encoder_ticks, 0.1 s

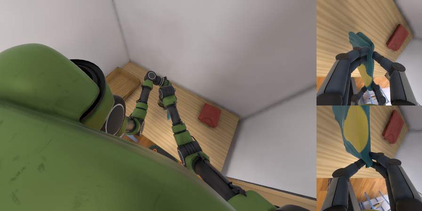R joints -52 23 83 8 -103 110, 438 141 271, 29 -44 -85, 47 -71 52, 0, tips 0 -12 144, 12 6 146, -12 4 147. L joints 19 7 96 64 -89 104, 552 220 271, 19 -38 -91, 40 -81 42, 3, tips 0 13 145, 12 -8 146, -12 -8 146. Torso joints 833. Base. Camera 87 37 1018, 38 25 -89, 55 -84 0
1462,2307,2990,2140,879,3295,0,0,-12,144,12,6,146,-12,4,147,2267,2123,3141,2778,1037,3233,3,0,13,145,12,-8,146,-12,-8,146,833,0,0,2048

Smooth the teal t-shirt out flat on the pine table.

1468,2270,3046,2089,836,3205,0,0,9,133,12,-13,137,-12,-14,137,2244,2088,3188,2771,1096,3275,0,0,-10,134,12,9,138,-12,8,138,833,0,0,2048
